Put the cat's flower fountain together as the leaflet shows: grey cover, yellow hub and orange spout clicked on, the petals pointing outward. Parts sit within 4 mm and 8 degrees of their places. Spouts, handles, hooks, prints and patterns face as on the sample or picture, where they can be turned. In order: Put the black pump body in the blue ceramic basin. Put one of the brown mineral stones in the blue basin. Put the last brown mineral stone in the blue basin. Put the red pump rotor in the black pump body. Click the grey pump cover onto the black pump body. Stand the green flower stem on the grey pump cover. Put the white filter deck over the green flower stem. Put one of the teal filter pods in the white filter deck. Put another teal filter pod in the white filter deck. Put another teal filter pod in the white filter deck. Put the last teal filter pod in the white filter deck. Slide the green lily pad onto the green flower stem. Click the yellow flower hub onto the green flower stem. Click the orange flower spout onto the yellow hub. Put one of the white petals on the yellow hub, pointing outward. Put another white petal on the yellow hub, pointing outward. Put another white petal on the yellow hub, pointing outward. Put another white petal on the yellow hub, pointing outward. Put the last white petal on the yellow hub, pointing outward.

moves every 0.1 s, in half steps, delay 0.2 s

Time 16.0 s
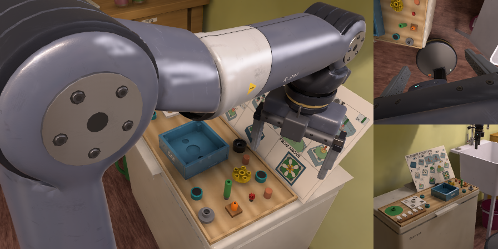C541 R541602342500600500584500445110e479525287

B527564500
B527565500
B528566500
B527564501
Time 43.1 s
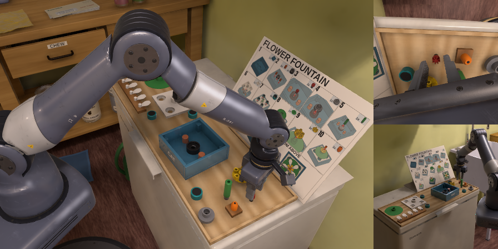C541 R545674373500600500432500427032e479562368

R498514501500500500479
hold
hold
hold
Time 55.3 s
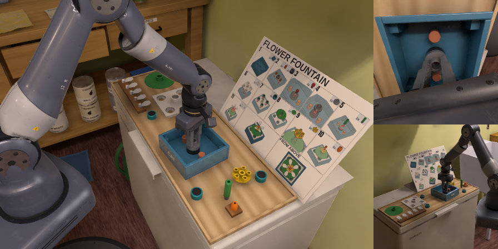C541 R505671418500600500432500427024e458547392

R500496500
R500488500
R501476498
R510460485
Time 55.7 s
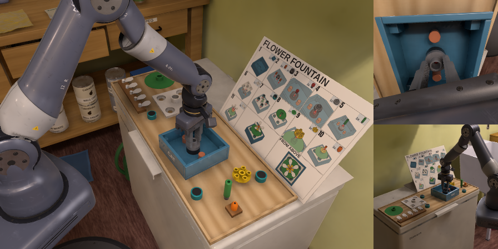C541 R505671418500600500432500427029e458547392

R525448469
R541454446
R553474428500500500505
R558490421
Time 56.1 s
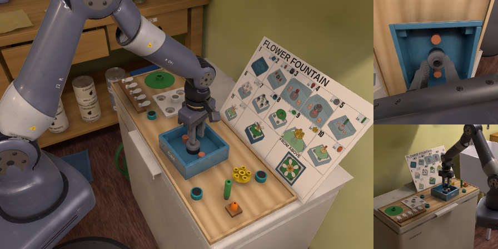C541 R508663415500600500432500427029e456543388

R555498417
R549504413
R542508410
R531508413
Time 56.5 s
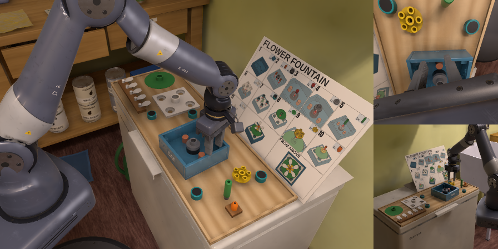C541 R520659398500600500432500427034e460544379

R518504427
R506502445
R499502465
R497500482
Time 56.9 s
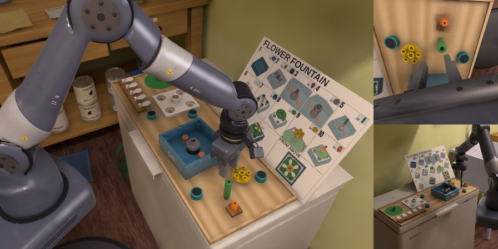C541 R528661380500600500432500427034e465546370

hold
hold
hold
hold
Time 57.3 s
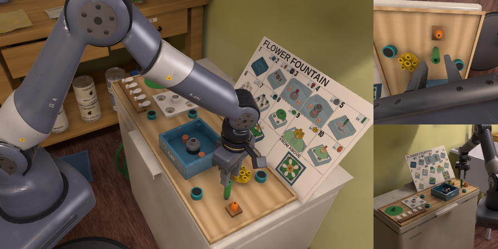C541 R528661375500600500432500427034e465546368

R498524501
R499546502
R499540502
R498522501500500500474
hold
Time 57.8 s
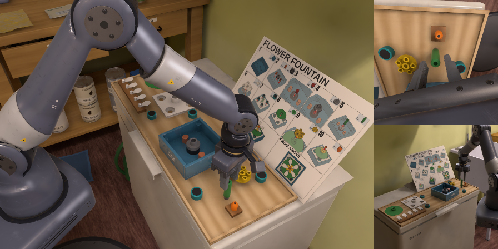C541 R528667375500600500432500427034e468548368

hold
hold
R500500500
hold
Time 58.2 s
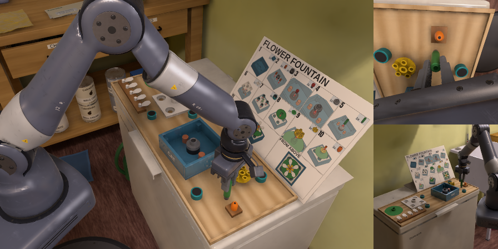C541 R528669375500600500432500427018e469550369

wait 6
R498500501
hold
hold
R497474503
R492446510
R480428534
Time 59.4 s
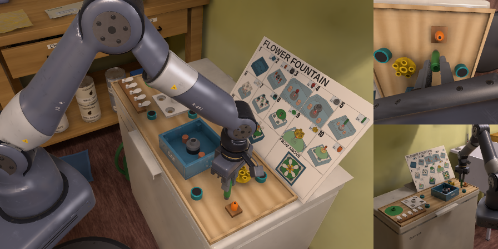C541 R528669375500600500432500427017e469550369

R466426561
R455444582
R448468594
R448488601
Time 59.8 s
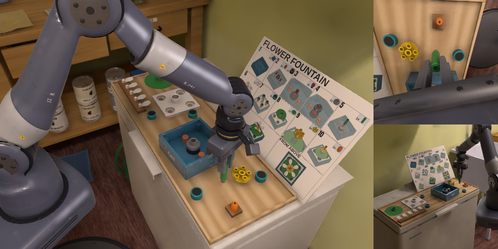C541 R524656383500600500432500427017e460542371

R446498601
R452506591
R459508579
R469506556
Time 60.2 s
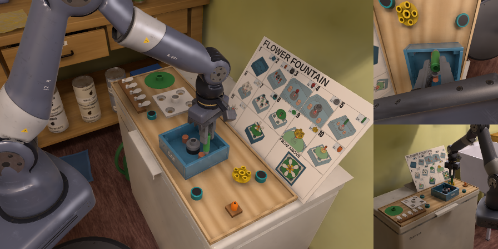C541 R512652404500600500432500427017e452539380

R479502537
R490500517
hold
hold
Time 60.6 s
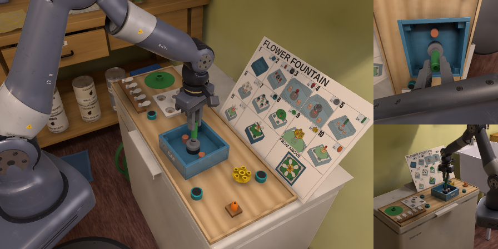C541 R505653418500600500432500427017e449539386

hold
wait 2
R499502498
R499506498
R499510498
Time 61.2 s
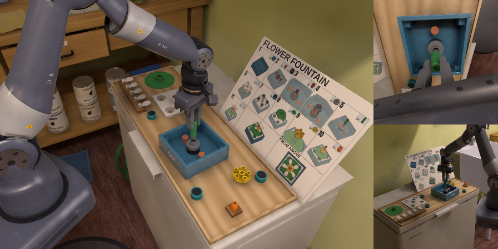C541 R505653419500600500432500427017e449539387

R499508498
R500508500
R500508500
R500508500
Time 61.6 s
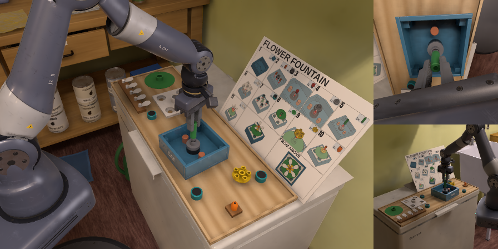C541 R505655418500600500432500427017e450540387

R499508498
R498510499
R498510499
R499512498
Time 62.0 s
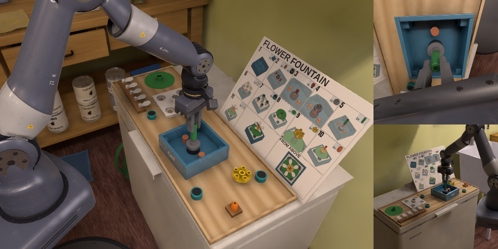C541 R505657418500600500432500427017e451540388

R499512498
hold
hold
R498502501500500500510
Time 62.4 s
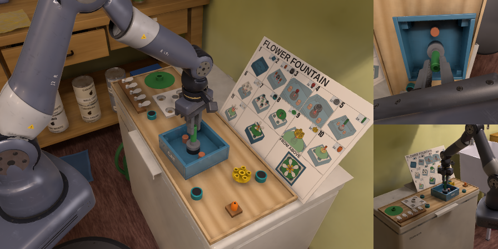C541 R505658418500600500432500427017e452541388

R498500501500500500508
hold
R499496498
R499482498
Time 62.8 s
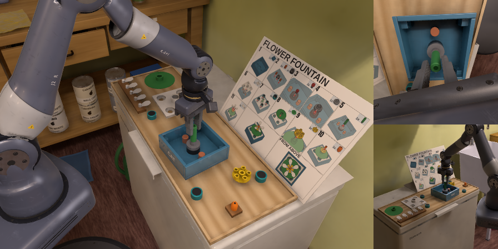C541 R505659419500600500432500427025e452541388

R498464501
R489444513500502500500
R478436535
R473464569500504500500
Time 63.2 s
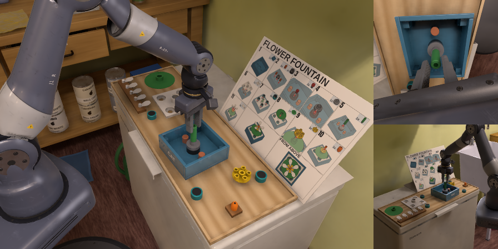C541 R505655419500600500432500427025e450540387

R471502601500504500527
R476532612500504500500
R478546611500504500500
R479554607500506500500
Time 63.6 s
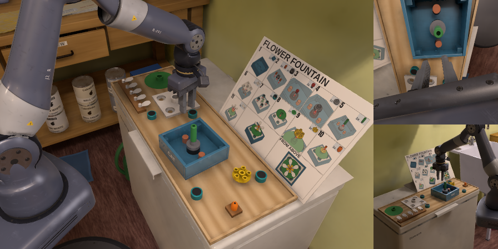C541 R499647433500600500430500429026e445539392

R479556607
R481556606502504499500
R481556602502504499500
R482552596502506499500
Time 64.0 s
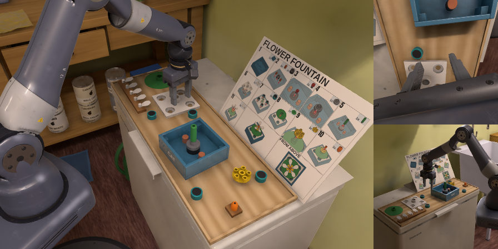C541 R495659458500600499428499431052e448549408

R484542581
R489528559502504499500
R491518537
R494508518
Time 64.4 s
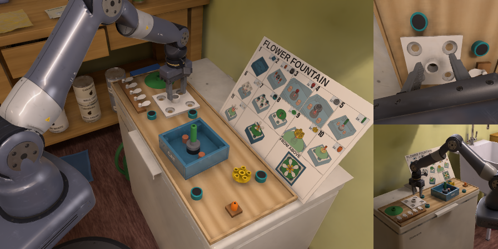C541 R490670479500600499425500434052e449563422

hold
hold
R501498498
hold
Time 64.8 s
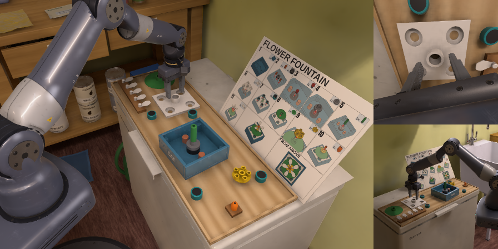C541 R489672484500600500424500435052e449567426

hold
R501498498
hold
R501498496
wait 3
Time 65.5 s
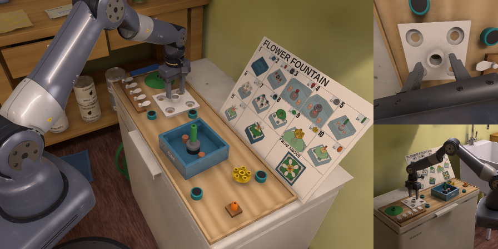C541 R490672484500600500424500435052e449567425

R500518500
R501538502
R500536500
R499522498500500500475
R499508498
